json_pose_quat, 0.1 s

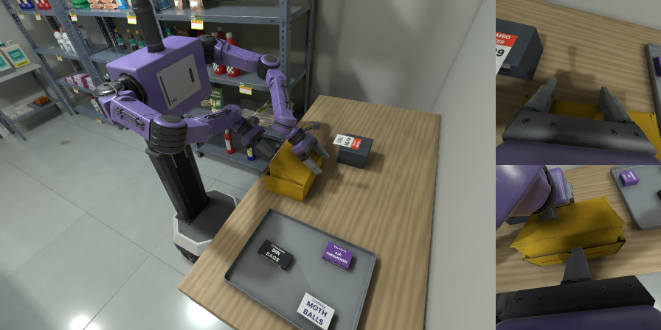R 495 20 105, 77 1 -63, 1 -100 0, 0. L 685 71 83, 73 1 -68, 2 -100 0, 80. Base. Camera 859 -629 739, -44 59 -68, 85 52 -10
{"right": {"position": [0.495, 0.020, 0.105], "rotation": [0.001, -0.904, -0.005, -0.428], "gripper": 0.000}, "left": {"position": [0.685, 0.071, 0.083], "rotation": [0.003, -0.917, -0.007, -0.399], "gripper": 0.080}, "base": [0.000, 0.000, 0.000]}

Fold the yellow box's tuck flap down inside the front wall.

{"right": {"rotation": [0.000, -0.904, -0.005, -0.428], "gripper": 0.001}, "left": {"position": [0.685, 0.071, 0.080], "rotation": [0.004, -0.915, -0.006, -0.403]}}
